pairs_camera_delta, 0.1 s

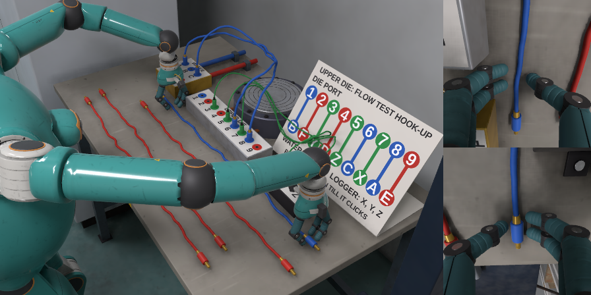R 217 223 1220, 5 80 59, 83 -36 42, 22, tips 0 -20 145, 12 18 146, -12 19 146. L -167 -148 1667, 1 77 64, -85 34 -40, 22, tips 0 20 145, 12 -19 146, -12 -19 147. Base. Camera 1830, 0 -77 -64

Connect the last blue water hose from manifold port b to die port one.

R: position x=+0 y=+4 z=+3 rotation rx=-0.2 ry=-0.2 rz=+0.2 grip=+1 thumb thumb_x=+0 thumb_y=+0 thumb_z=+0 index index_x=+0 index_y=+1 index_z=+0 middle middle_x=+0 middle_y=+0 middle_z=+0 | L: position x=-2 y=+4 z=+2 rotation rx=-0.1 ry=-0.1 rz=+0.2 grip=+1 thumb thumb_x=+0 thumb_y=+1 thumb_z=+1 index index_x=+0 index_y=+0 index_z=+0 middle middle_x=+0 middle_y=+0 middle_z=+0 | base forward=+0 left=+0 turn_left=+0.0
